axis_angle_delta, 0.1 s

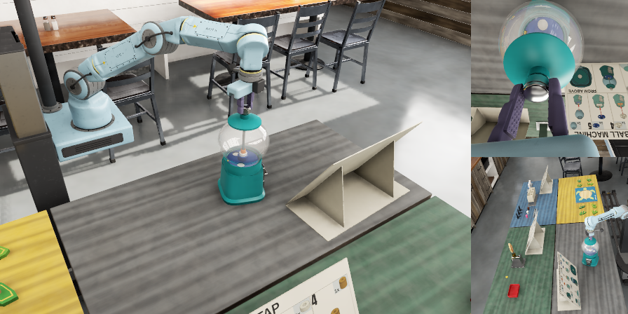R 406 -571 324, 0 0 -100, 96 27 0, 31. Base. Camera -203 -1424 879, 45 68 -58, 84 -53 3

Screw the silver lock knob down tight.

position: -0.1 -0.6 0.1; rotation: -0.02 0.01 -1.00 24.0; gripper: 0.1
base: 0.0 0.0 0.0
